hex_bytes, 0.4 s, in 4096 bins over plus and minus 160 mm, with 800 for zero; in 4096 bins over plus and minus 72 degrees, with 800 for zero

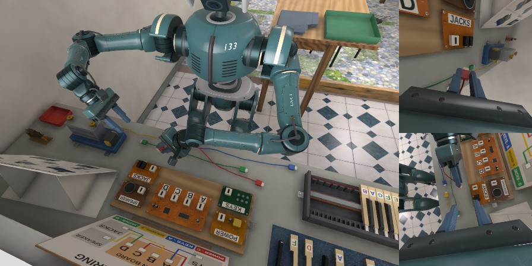R -299 551 472, 47 87 -17, -33 0 -94, 38. L -183 677 452, -68 69 25, -58 -71 40, 19. Base. Camera 770, -4 79 61, 100 5 0

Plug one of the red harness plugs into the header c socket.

800800800800800800A819F26D758987C81537EEB1800800800
